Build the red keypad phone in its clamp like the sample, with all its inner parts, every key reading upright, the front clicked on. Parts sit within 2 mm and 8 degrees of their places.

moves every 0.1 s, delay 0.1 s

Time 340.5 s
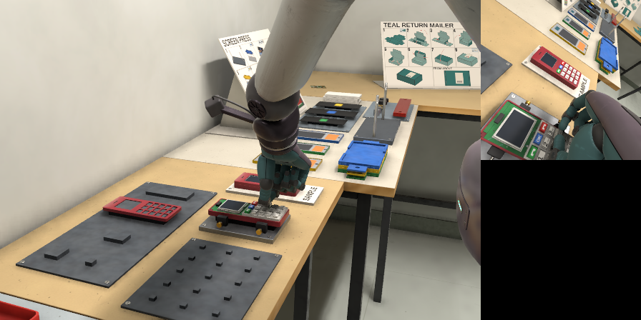C518 R513589454489599495538509592002t518534607i519556608m507545563r490543556l478542551e528476367

R498501499505500489500
hold
hold
hold
hold
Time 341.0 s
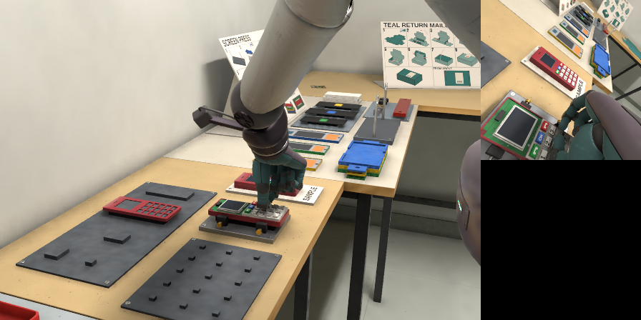C518 R513590454500600499538501592002t518533607i519556608m507545563r490543556l478542551e527484361

hold
Rt500502499i500497499
Rt500499500i500499500
Rt500498500i500502500
Rt500495501i500505500
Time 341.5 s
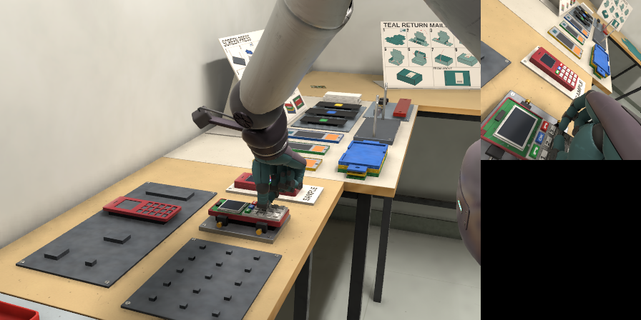C518 R513590454500600500538500592003t518533607i519556608m507545563r490543556l478542551e527484361

Rt500497500i499506500m500499502r500499502l500499501
Rt500500499m500499506r500499504l500499502
hold
Ri500501500m500500506r500499503l501498503
R501499501m500500505r500500502l501499503
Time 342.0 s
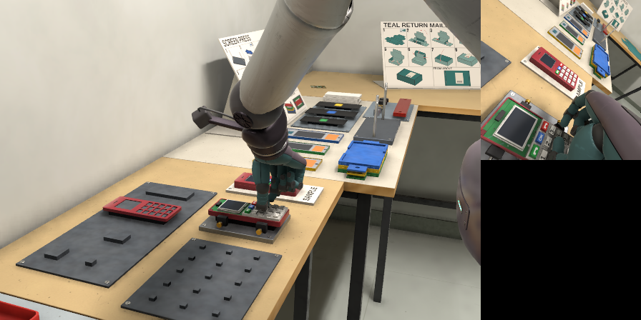C518 R513590454500600500538500592007t518531606i518562608m507544569r490541559l478541553e527484361

R501496501r500500502l501498504
R501493501500497500500m500500502r500500502l501498503
R501491500500493500500m500500502r500500502l501499503
R501490500500486500500r500500502
R501491500500478500500r500500502
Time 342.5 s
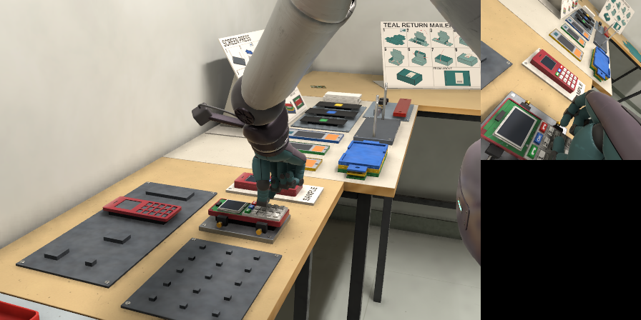C518 R513588454500600500534500594007t518531606i518563608m507544574r490541563l479538558e527483361

R501492501500472500500r500500502l500500501
R501493501500467501500
R499493501500464501500r500499501
R498493501500461501500r500499501
R497493501500458500500
